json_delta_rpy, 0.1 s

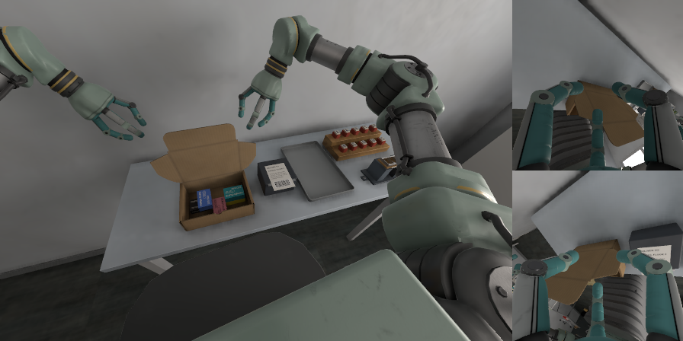R 575 -186 236, -1 46 -89, -83 -50 -25, 64, tips 0 -40 147, 35 20 146, -35 20 146. L 645 161 236, 0 -45 -89, 83 -49 25, 50, tips 0 33 147, 29 -16 147, -28 -16 147. Base. Head -20 48. Camera 109 -30 546, 62 -23 -75, -35 -94 0

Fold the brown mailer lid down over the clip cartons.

{"right": {"position": {"x": -1.6, "y": 0.3, "z": 1.0}}, "left": {"position": {"x": -1.4, "y": 0.4, "z": 1.1}}, "base": {"forward": -18.6, "left": 8.0, "turn_left": -1.0}}
